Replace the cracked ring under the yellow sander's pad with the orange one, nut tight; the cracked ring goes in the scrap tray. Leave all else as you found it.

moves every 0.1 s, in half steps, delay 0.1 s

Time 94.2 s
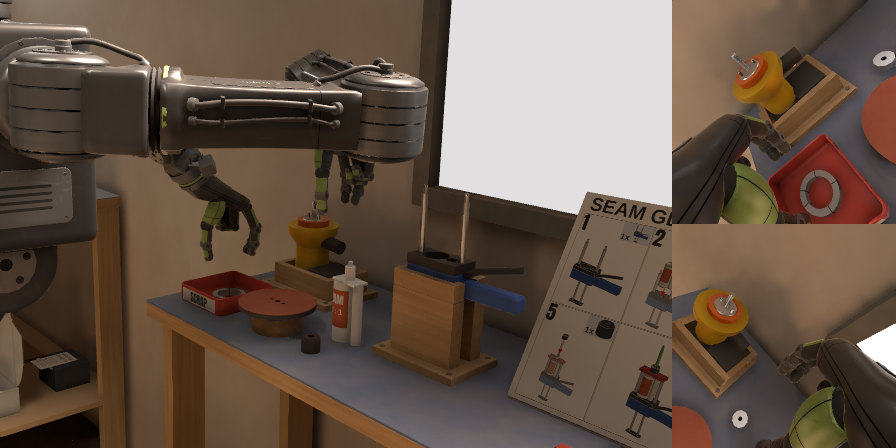C514 R500564550500600501550499586071t515504625i524589625m506590626r490540566l478539560e511521453 L456593575500600500419500441063t515492624i524414625m507414625r490460566l478461559e372543604

R530502390498510500500e502498396 L512498482
R536500391500510500500e495494394 L525496465
R542498395500510502500 L537496447
R544500395498508501500 L546496435e582518476
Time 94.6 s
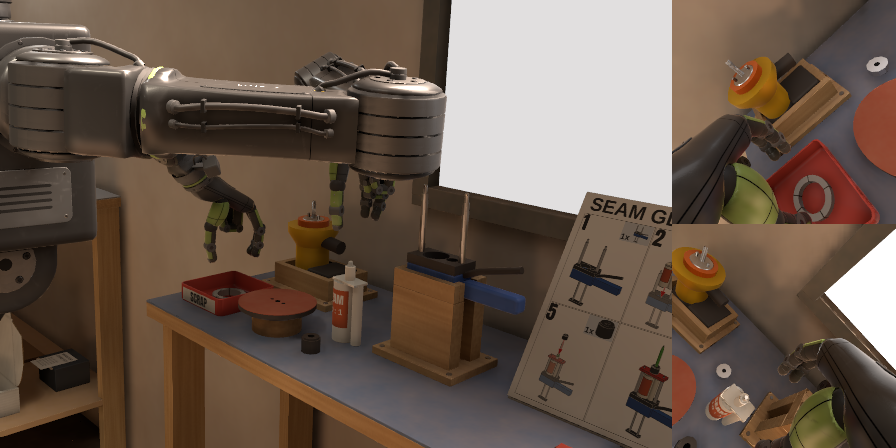C514 R508565526501600501557499582071t515504625i524589625m506590626r490540566l478539560e512520430 L459593571500600500419500441063t515492624i524414625m507414625r490460566l478461559e377545603

R548498401500508500500 L554494429e590514468
R552502401500510500500 L555496425e591516462
R552502403498510501500 L550498428
R553496406500510500500 L544494435
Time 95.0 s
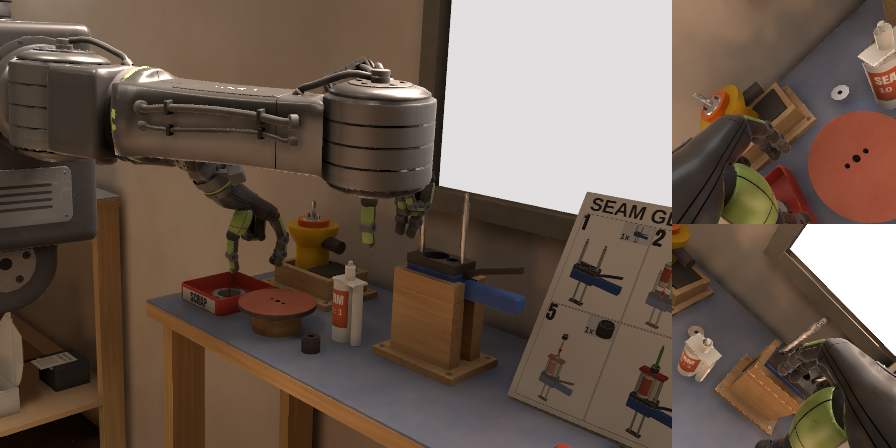C514 R519565504500600501563499578071t515504625i524589625m506590626r490540566l478539560e506520407 L470592556500600500419500441063t515492624i524414625m507414625r490460566l478461559e396549596

R555498406500510500500 L535496449
R553498408500510500500 L525496465
R552496410500510500500 L512498484
R550496413498508500500 L501498496
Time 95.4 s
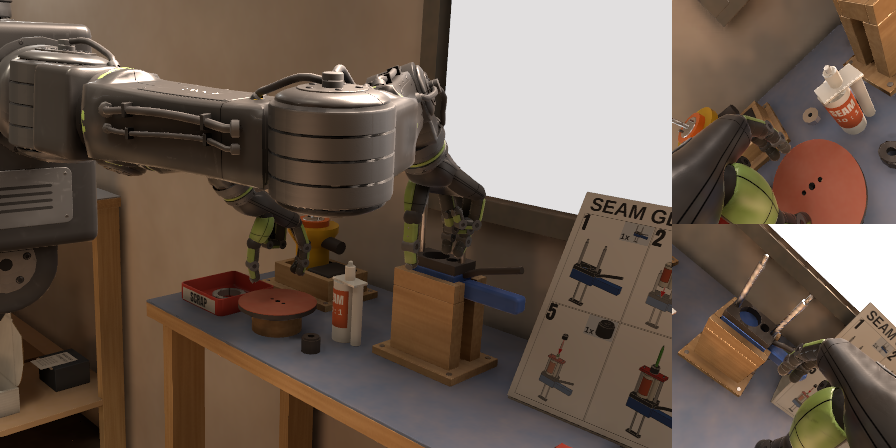C514 R532565484500600501568500573071t515504625i524589625m506590626r490540566l478539560e496520390 L479592545499600501420500441063t515492624i524414625m507414625r490460566l478461559e409551588

R540498429498508500500
R529498449
R515498473
R504498491500502498500
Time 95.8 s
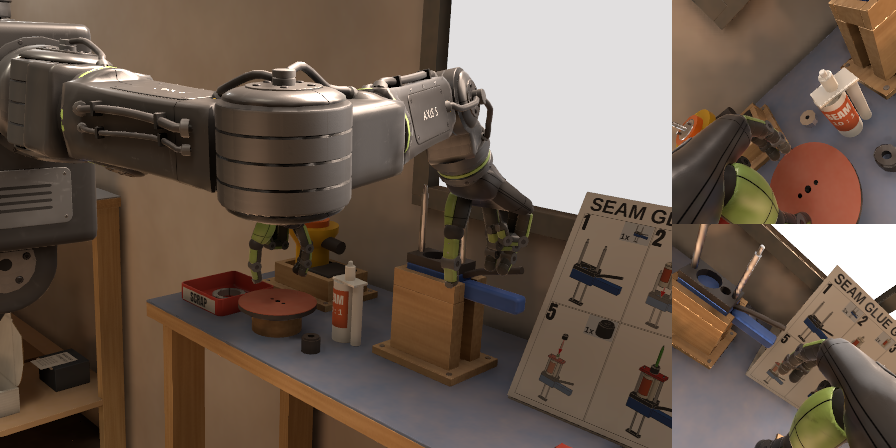C514 R541565468500600500572500569071t515504625i524589625m506590626r490540566l478539560e489519382 L479592544500600501419500441063t515492624i524414625m507414625r490460566l478461559e410551588

hold
hold
R496496501 L498498500
hold
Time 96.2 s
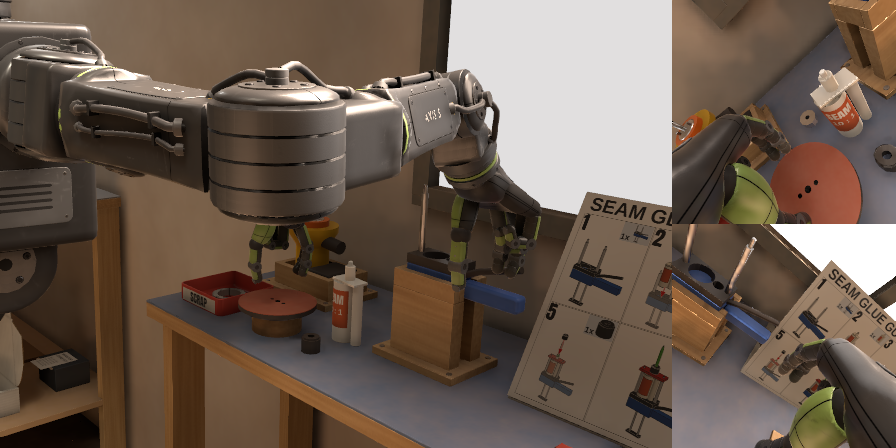C514 R542565467500600500573500569071t515504625i524589625m506590626r490540566l478539560e488519382 L479592544500600501419500441063t515492624i524414625m507414625r490460566l478461559e410551588

R495496503
R493496504
R493496504
R495496503
hold
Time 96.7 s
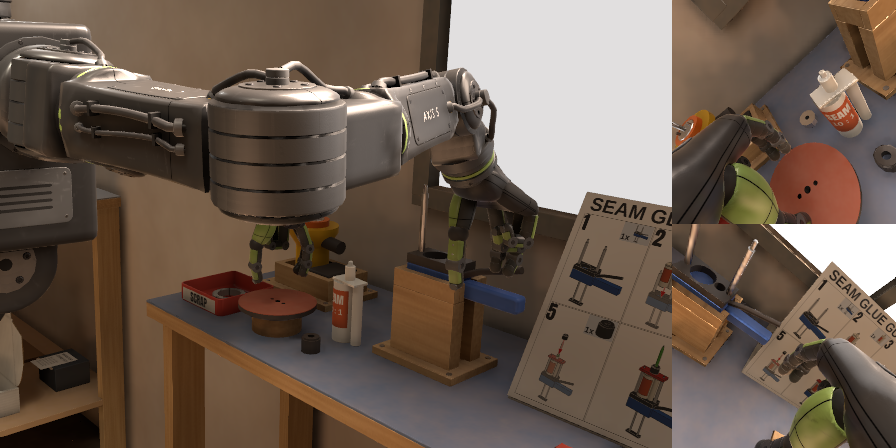C514 R542565467500600500573500569071t515504625i524589625m506590626r490540566l478539560e489519382 L480592544500600501419500441063t515492624i524414625m507414625r490460566l478461559e410551588

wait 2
Lt500503500i500495499m500499499
Lt500516499i499481496m499488498r500500508l500500502
Lt500531493i498467489m499475494r497482537l500498523
Lt500538484i497467486m498466489r496442548l496469545
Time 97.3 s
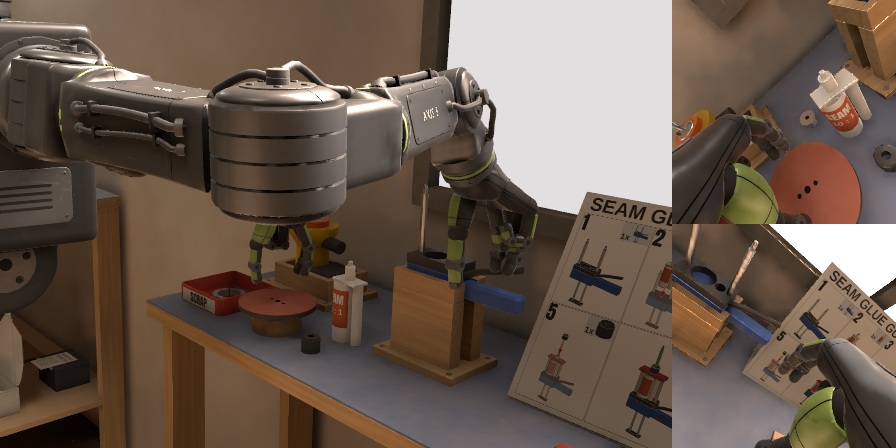C514 R542565467500600500573500569071t515504625i524589625m506590626r490540566l478539560e489519382 L480592544500600501419500441072t515496625i524408624m507411625r490460568l478461559e410551588

Lt499529483i498474485m498470487r496417530l491428533
Lt498515489r498432506l490418503
Lt500505494m499489493r502466492l495446484
Lt501502497i500498499r502484492l500481486
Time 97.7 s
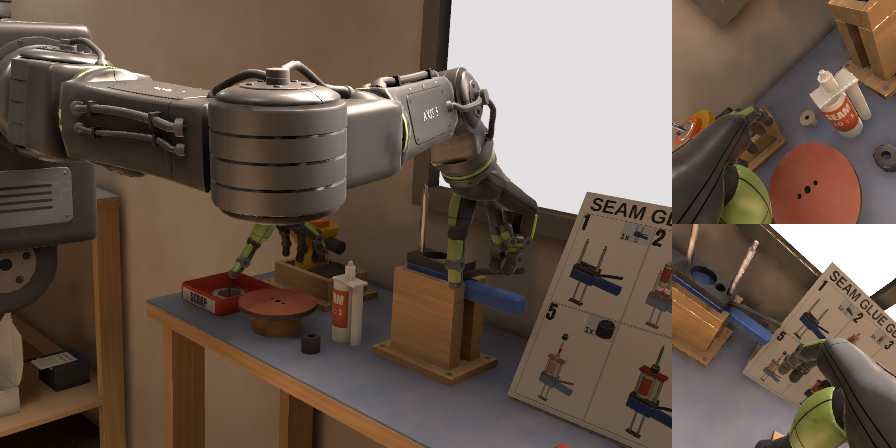C514 R542565467500600500573500569071t515504625i524589625m506590626r490540566l478539560e489519382 L480592544500600501419500441096t514535609i521372608m504375612r486385613l470397602e410551588

Lt502498501i500503503m500503503r502498501l502499499
L498512500500500498500t501496504i500505504
L499528496503502497500i500504504r500504504
L499540496503502495500t500496504i500504504m500504503r500503502e495514495
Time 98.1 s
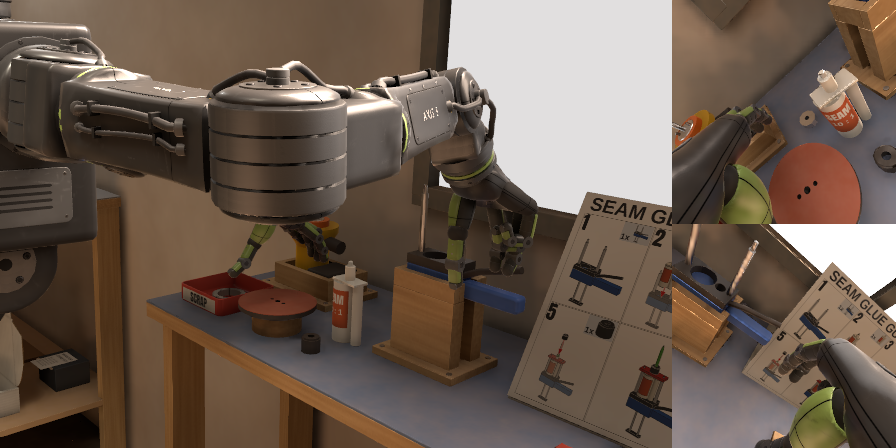C514 R542565467500600500573500569071t515504625i524589625m506590626r490540566l478539560e489519382 L480593544500600501419501441096t515534608i521373609m504374612r488375609l471380590e409552588

L499546496t500496504i500504504r500501501
L498542500502500499500t500498501i500501500m500501500
L498534500i500503502m500502502r500502502l501503503
L498520500t500494504i500512508m500512508r500512508l501511510
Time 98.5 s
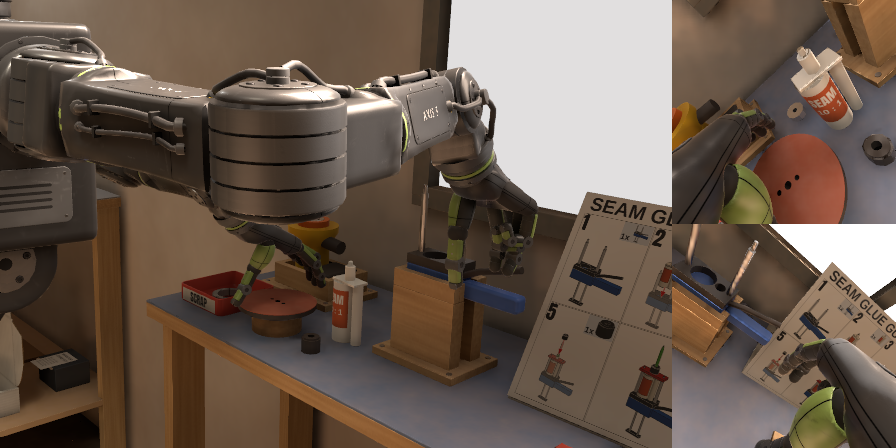C514 R542565467500600500573500569071t515504625i524589625m506590626r490540566l478539560e489519382 L480602543502600503419504442096t515530613i521378613m504377615r488377611l471381590e408556586

L496506499499498498500t500490507i500511508m500511508r500513508l501512510
Li500512508m500512508r500513508l500511509
Li500510505m500502501r500505503
Lt499502498i500502500m500501499r499500500l500501501
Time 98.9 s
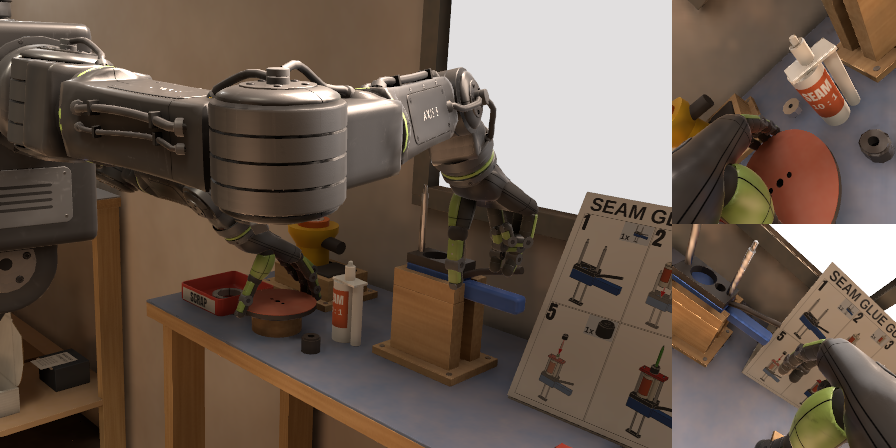C514 R542565467500600500573500569071t515504625i524589625m506590626r490540566l478539560e489519382 L480605543503600503419504441096t516524617i521386620m504386622r488389619l472392600e407557585

Lt499498499i500503500m500502498r500502500
Lt499493502i500504500
Lt500492503m500503500r500501500
L497498503t500490504i499507503m500506503l500502502
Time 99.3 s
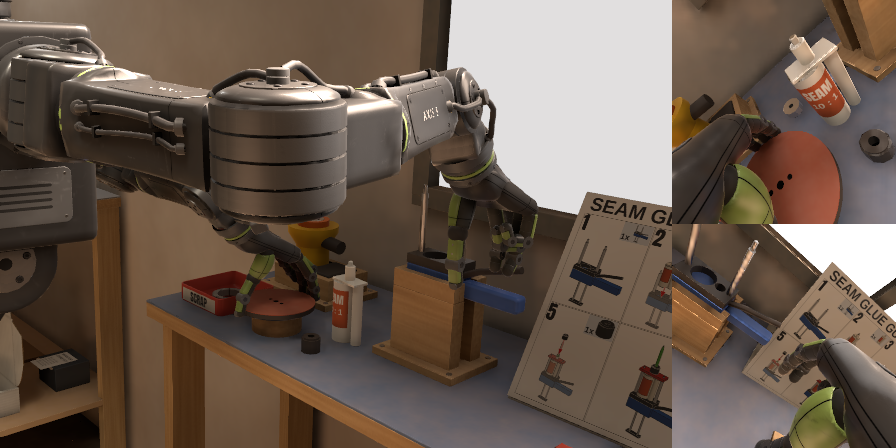C514 R542565467500600500573500569071t515504625i524589625m506590626r490540566l478539560e489519382 L480605543503600503419504441096t515524616i521389620m504388621r487391620l472394601e407557586

L497498505t500492503i499508504m500507503
hold
Lt498494501m500508502r501502501
Lt497495501
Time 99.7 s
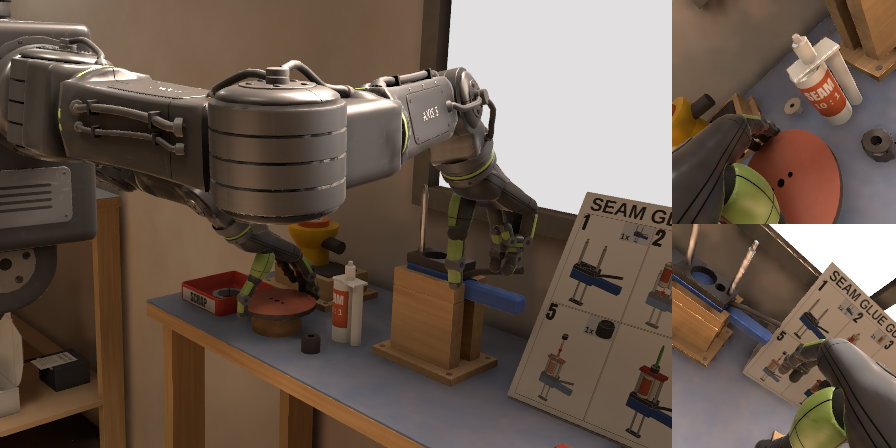C514 R542565467500600500573500569071t515504625i524589625m506590626r490540566l478539560e489519382 L480605543503600503419504441096t517521618i521387621m504387622r487390620l472398603e407557586

hold
L496494501
L496480501i500509503r500503501
L498460501
L499442504e514470510
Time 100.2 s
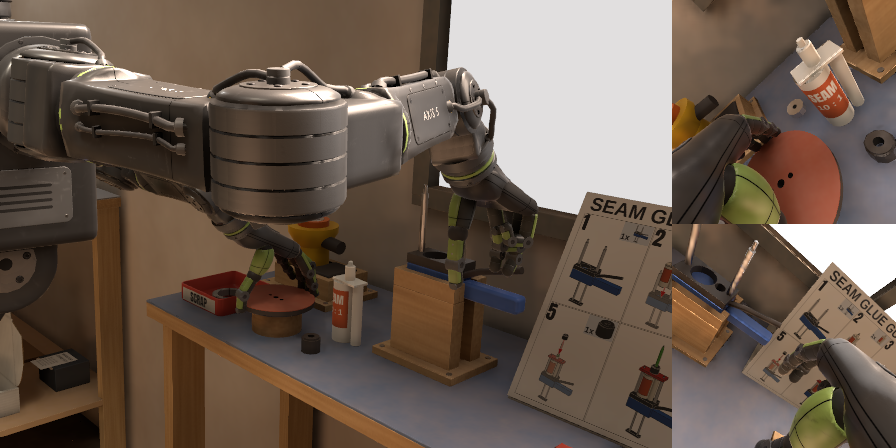C514 R542565467500600500573500569071t515504625i524589625m506590626r490540566l478539560e489519382 L480602544503600503419504441096t516521618i521388621m504388622r487391620l472398603e407557586

L497430512
L497418528500502500500
L498416545
L497420563
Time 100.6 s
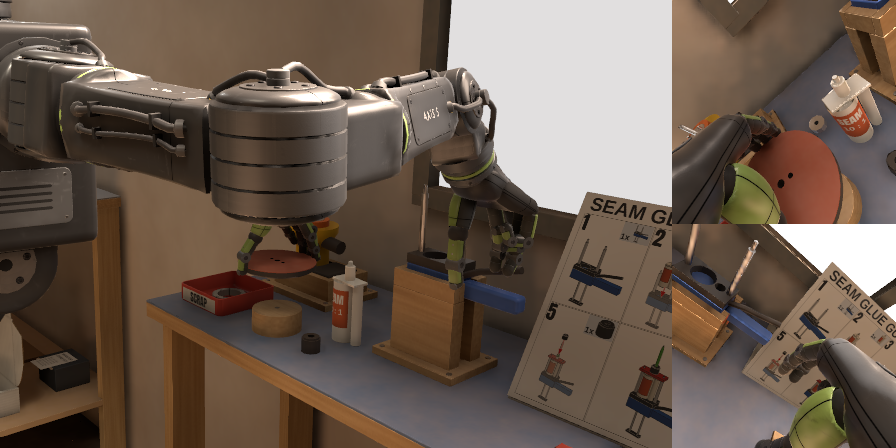C514 R542565467500600500573500569071t515504625i524589625m506590626r490540566l478539560e489519382 L480587548503600503419504442096t516521618i521388621m504388622r487391620l472398603e408550590

L497430573t497495502i500507503r501503501
L501438581500502500500e463454534
L507444584
L514448588
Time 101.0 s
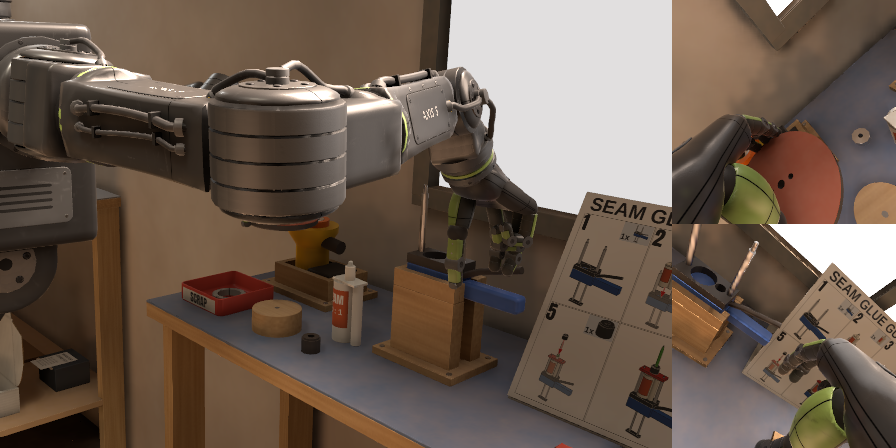C514 R542565467500600500573499569071t515504625i524589625m506590626r490540566l478539560e489519382 L480572564503600503418504442096t515522618i521389622m504388622r488391620l472398603e401540597

L522456588500502500500
L532460588
L537472585i500506502r500503501
L536496574
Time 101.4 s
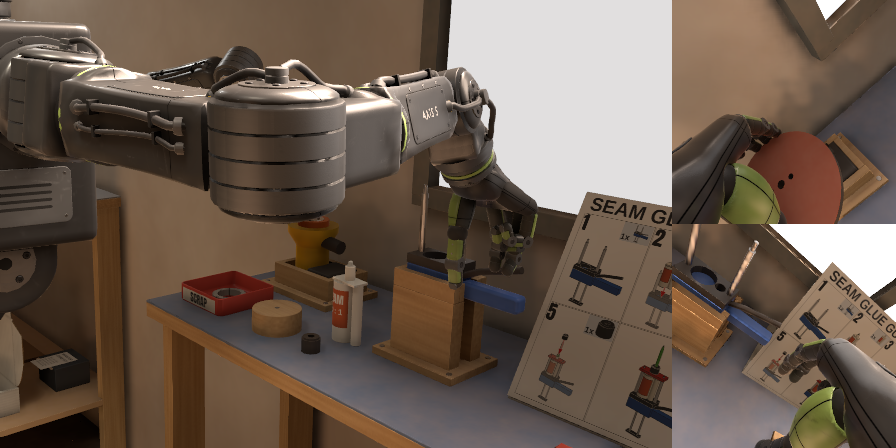C514 R542565467500600500573500569071t515504625i524589625m506590626r490540566l478539560e489519382 L486564584503600502418503443096t515522618i521389622m504388623r488391620l472398603e396534601

L529518560502502499500
L516530535
L505532514e498508500
L500518502
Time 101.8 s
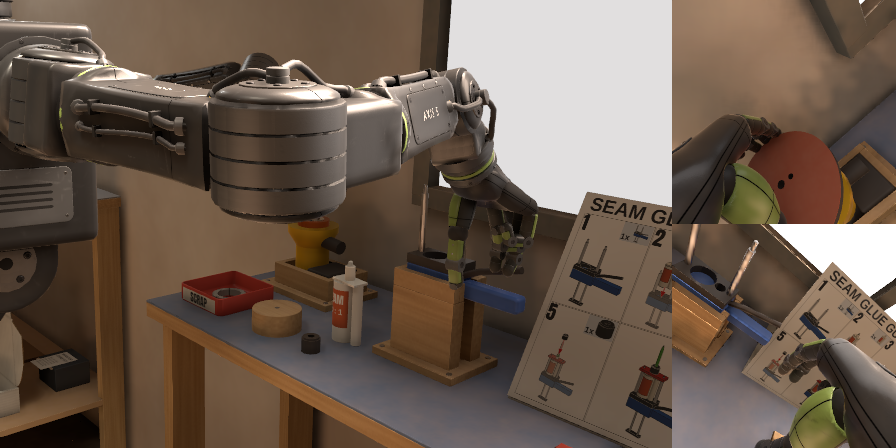C514 R542565467500600500573500569071t515504625i524589625m506590626r490540566l478539560e488519382 L492568595503600503417504444096t515522618i521389621m504388622r487391621l472397603e397534600

hold
Li499505502r501504501
hold
L498500500498500500500
L498504500495502497500
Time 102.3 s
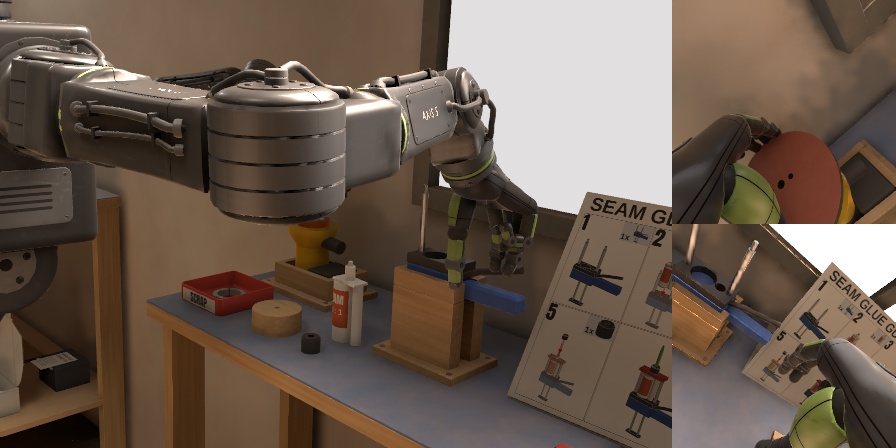C514 R542565467500600500573499569071t515504625i524589625m506590626r490540566l478539560e488519382 L492569595503600503417504444096t515522618i521388621m504388622r487392621l472397603e397534601

L498506500495504495500
L498506500497502495500
L498508500
L498508500
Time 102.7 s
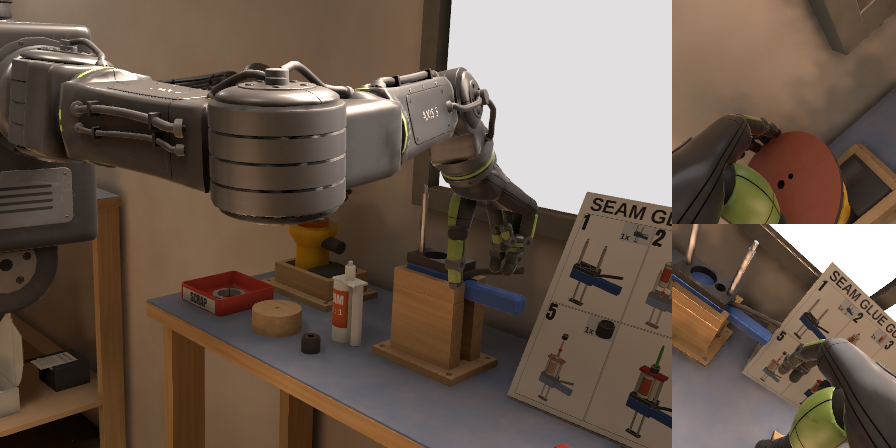C514 R542565467500600500573500569071t515504625i524589625m506590626r490540566l478539560e488519382 L493571594506600500416505445096t515522618i521388621m504388622r487392621l472397603e395536601

L498508501
L498506501
L496508501
L496508501i500504501
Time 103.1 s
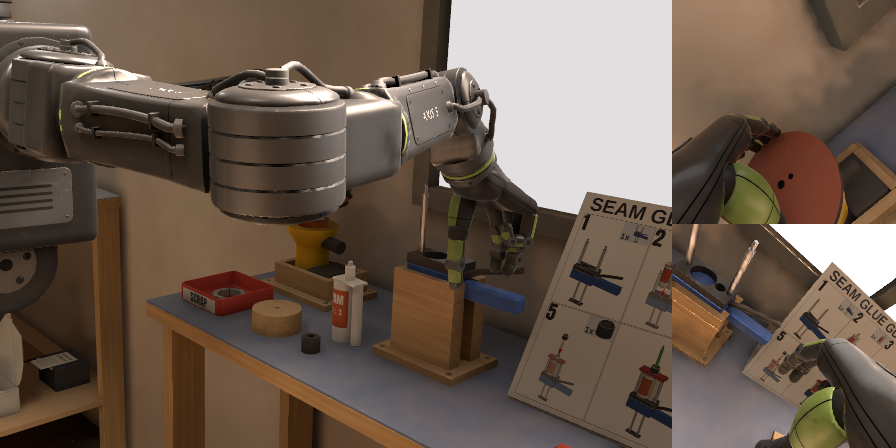C514 R542565467500600500573500569071t515504625i524589625m506590626r490540566l478539560e488519382 L493573594506600500416505445096t515522618i521388621m504388622r487392621l472397603e395537601

L496508499
L498506500
L498506500
L498508501
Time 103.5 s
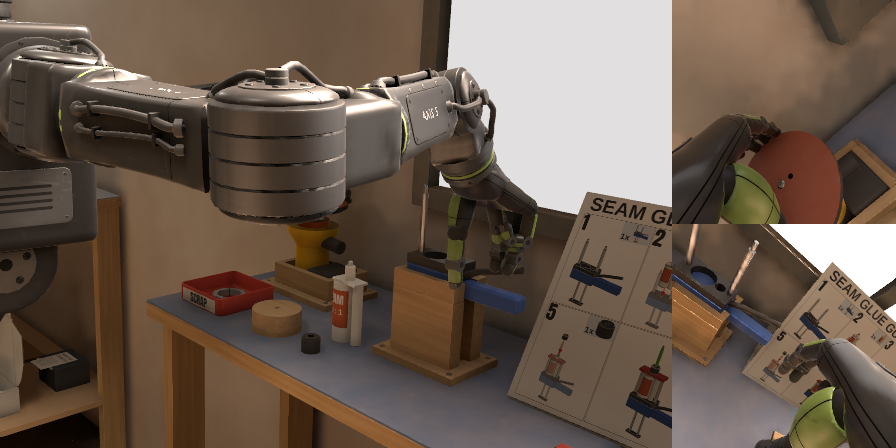C514 R542565467500600500573500569071t515504625i524589625m506590626r490540566l478539560e488519382 L493576594506600500417505445096t515522618i521388621m504388622r487392621l472397603e395538600

L498508501
L496506501
L496506499
L498508500
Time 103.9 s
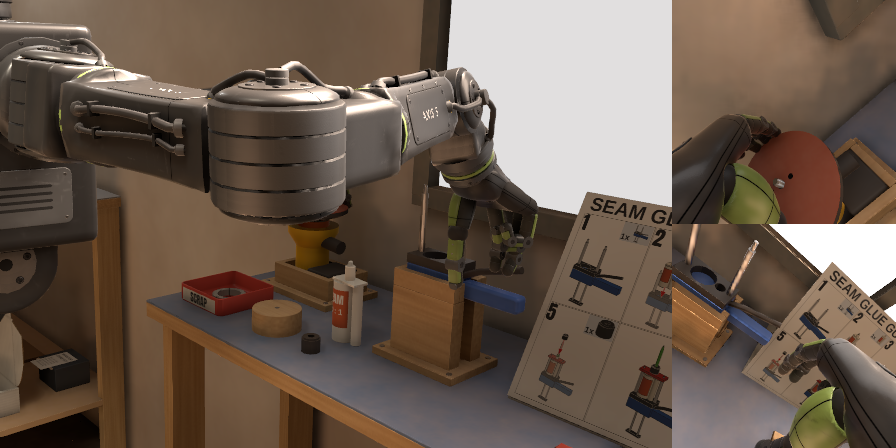C514 R542565467500600500573500569071t515504625i524589625m506590626r490540566l478539560e488519382 L493578594506600500417505445096t515522618i521388621m504388622r487392621l472397603e395539600

L498508500t498495501m501507502r500505502
L496508501
L496506501
L498508501
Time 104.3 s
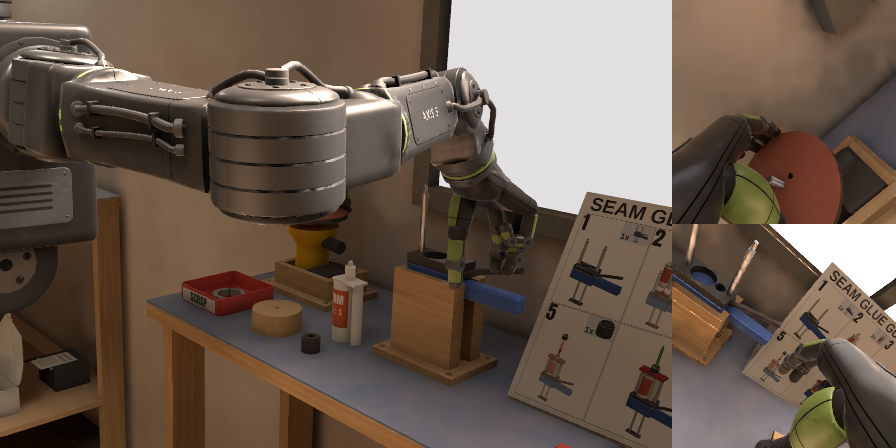C514 R542565467500600500573500569071t515504625i524589625m506590626r490540566l478539560e488519382 L493580594506600500417505445096t515522617i521388621m504388623r487392621l472397603e394540600

L498512501t498496501i499505502m500508502r501506502
L498496501
hold
hold
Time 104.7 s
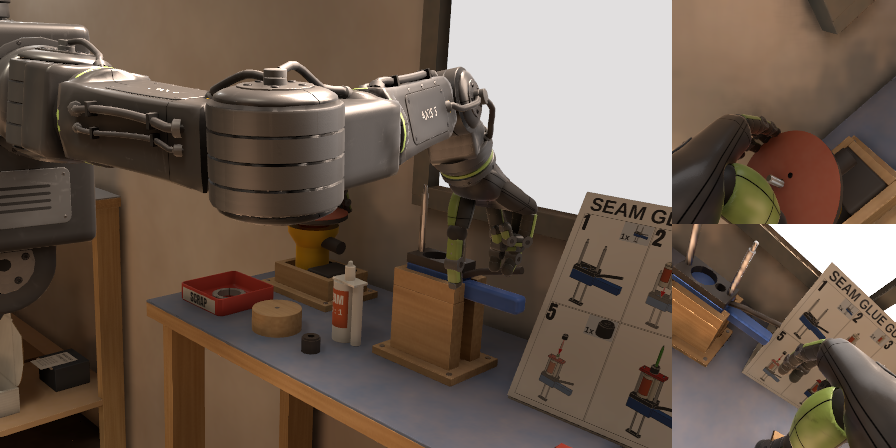C514 R542565467500600500573499569071t515504625i524589625m506590626r490540566l478539560e489519382 L493580594506600500417505445096t516521618i521388621m504388623r487392621l472397603e395540600

L496498499
hold
hold
Lt498498502i500503501m500504501r501504501l500499500
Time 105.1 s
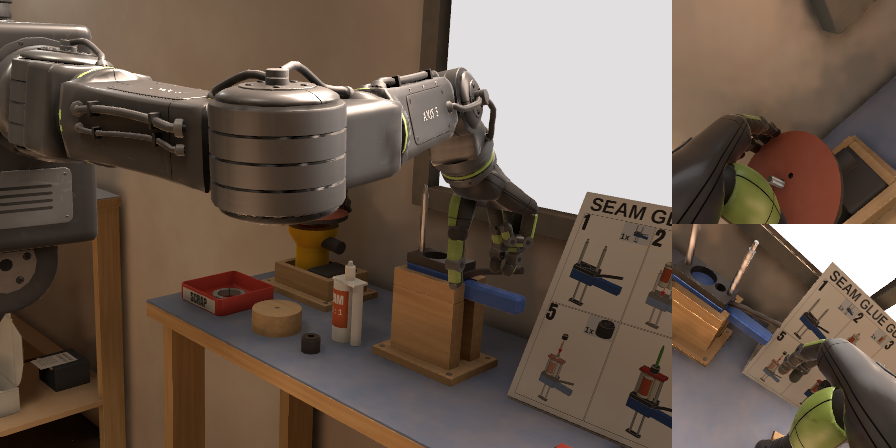C514 R542565467500600500573500569071t515504625i524589625m506590626r490540566l478539560e488519382 L493580594506600500417505445096t516522618i521388621m504388623r487392621l472397603e394540600

Lt499500500i500501500m500501500r500501500
Lt500501500i500498499m500498499r500498499l500499499
L496496499t503503498i500495497m500496497r500495498l500497498
L498474500501498502500t501507495i500489492m500489492r500486491l500489492
